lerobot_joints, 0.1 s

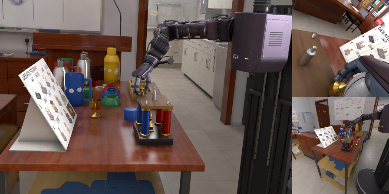R joints 79 68 -96 127 46 -56 57, 450 -192 930, 0 -1 -100, 96 27 0, 26, tips 12 20 104, 20 57 105, 5 58 105, -8 34 48, -18 35 43. Torso joints 682. Base. Camera 1051 1065 1245, -43 -87 -23, -90 43 5
{"j1.pos": 78.7, "j2.pos": 67.7, "j3.pos": -96.0, "j4.pos": 126.9, "j5.pos": 45.5, "j6.pos": -56.2, "j7.pos": 57.3, "grip.pos": 32, "thumb_x.pos": 11.8, "thumb_y.pos": 19.5, "thumb_z.pos": 104.4, "index_x.pos": 20.3, "index_y.pos": 57.4, "index_z.pos": 105.0, "middle_x.pos": 5.3, "middle_y.pos": 58.4, "middle_z.pos": 105.4, "ring_x.pos": -7.9, "ring_y.pos": 34.4, "ring_z.pos": 48.2, "little_x.pos": -18.1, "little_y.pos": 34.7, "little_z.pos": 43.2, "t1.pos": 682.1, "forward.pos": 0.0, "left.pos": 0.0, "turn_left.pos": 0.0}

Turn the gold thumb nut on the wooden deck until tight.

{"j1.pos": 84.4, "j2.pos": 69.3, "j3.pos": -101.7, "j4.pos": 119.8, "j5.pos": 67.1, "j6.pos": -41.2, "j7.pos": 20.3, "grip.pos": 34, "thumb_x.pos": 12.1, "thumb_y.pos": 18.6, "thumb_z.pos": 104.3, "index_x.pos": 20.4, "index_y.pos": 58.8, "index_z.pos": 104.9, "middle_x.pos": 5.4, "middle_y.pos": 59.8, "middle_z.pos": 105.4, "ring_x.pos": -8.0, "ring_y.pos": 34.4, "ring_z.pos": 49.3, "little_x.pos": -17.6, "little_y.pos": 33.9, "little_z.pos": 43.9, "t1.pos": 682.6, "forward.pos": 0.0, "left.pos": -0.1, "turn_left.pos": 0.0}
